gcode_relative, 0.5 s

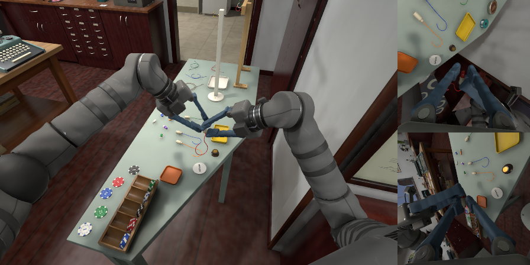R 518 -213 187, 59 55 -59, -37 -47 -80, 12. L 554 -208 179, -9 -58 -81, -5 -81 59, 19. Camera 96 -28 629, 67 -24 -70, -35 -94 0

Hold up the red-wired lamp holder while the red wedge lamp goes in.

T1 G91 G1 X9.6 Y-1.8 Z-1.4 A-2.7 B-1.4 C2.3 S6.4
T2 G91 G1 X25.1 Y41.0 Z31.1 A0.0 B0.0 C0.0 S33.2
